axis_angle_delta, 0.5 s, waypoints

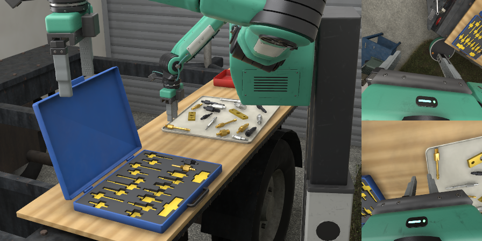R 406 -466 81, 2 0 -100, -29 -96 0, 29. L 389 559 550, 0 0 -100, 0 -100 0, 110. Base. Camera 64 1437 827, 15 -92 -37, -99 -15 -4

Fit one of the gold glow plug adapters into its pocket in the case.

right position: 1.9 -6.1 -1.3; rotation: -0.57 -0.35 0.74 0.7
left position: 0.0 0.0 0.0; rotation: 0.54 -0.74 0.39 0.1
base: 0.0 0.0 0.0
